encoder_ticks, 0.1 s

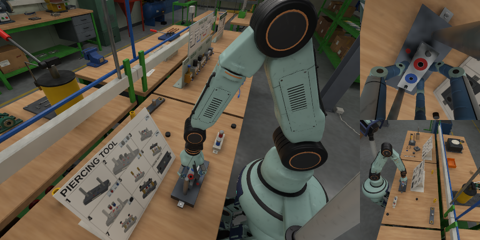R joints -13 18 138 -4 18 18, 300 75 58, -1 0 -100, 100 -1 -1, 41, tips 0 -34 147, 23 13 145, -20 13 146. Torso joints 302. Base. Camera 212 471 704, 26 -71 -66, -93 -37 4
1896,2255,3624,2003,2257,2249,41,0,-34,147,23,13,145,-20,13,146,302,0,0,2048

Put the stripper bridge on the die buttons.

1896,2261,3624,2001,2249,2251,25,0,-21,144,24,7,144,-19,4,144,302,0,0,2048
